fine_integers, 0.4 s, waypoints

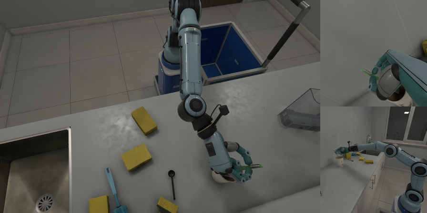R 317 882 189, -81 47 -36, 51 86 -1, 2, tips 20 40 129, 22 65 131, 8 54 75, -12 51 67, -26 49 61. Camera 628 914 756, -15 -49 -86, -97 26 2
31689,88230,18949,-5158,-18845,-3465,213,2030,3983,12864,2193,6550,13052,788,5402,7479,-1222,5055,6726,-2592,4946,6091

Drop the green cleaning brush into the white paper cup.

31705,88212,18379,-5156,-18855,-3460,0,2094,4771,12538,2331,5850,12647,788,5413,7486,-1248,5088,6714,-2508,4884,6135
